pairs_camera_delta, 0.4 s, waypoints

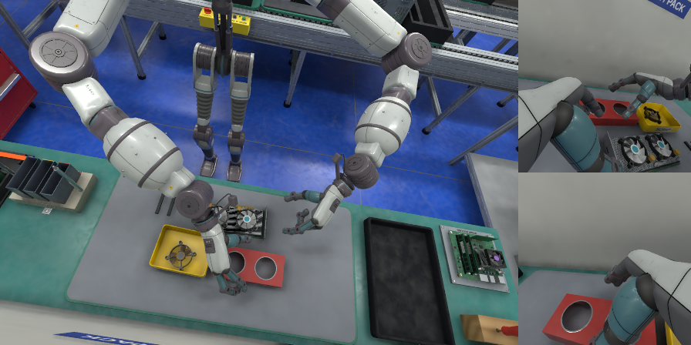R -45 270 762, 54 47 70, -13 87 -48, 119, tips 22 -14 152, 29 124 155, 6 130 155. L 93 131 805, -83 19 53, 10 -87 48, 57, tips 22 -5 153, 21 -111 154, 9 -55 92. Camera 888, 12 -47 -87

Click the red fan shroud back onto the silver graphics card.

R: position x=+14 y=+10 z=+24 rotation rx=-0.6 ry=+0.1 rz=+0.5 grip=-8 thumb thumb_x=+0 thumb_y=+12 thumb_z=+3 index index_x=+0 index_y=-1 index_z=+0 middle middle_x=+0 middle_y=-2 middle_z=+0 | L: position x=+0 y=+0 z=+0 grip=+1 thumb thumb_x=+0 thumb_y=+0 thumb_z=+0 index index_x=+0 index_y=+0 index_z=+0 middle middle_x=+0 middle_y=+0 middle_z=+0
